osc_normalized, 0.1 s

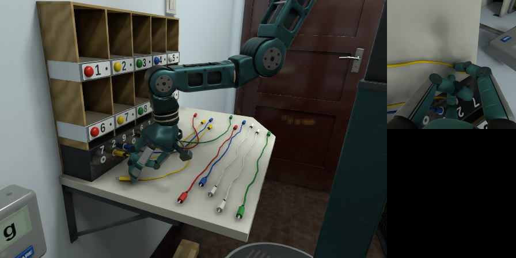R 315 398 13, 27 44 -86, 44 73 51, 28, tips 0 29 107, 15 9 152, -17 10 153. Base. Camera -150 751 353, 60 -72 -35, -76 -65 4

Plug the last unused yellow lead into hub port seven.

[0.000, 0.000, 0.000, 0.000, 0.000, 0.000, 0.59, 0.000, 0.000, 0.000, 0.011, 0.005, -0.004, 0.000, 0.000, 0.000, 0.000, 0.000, 0.000]
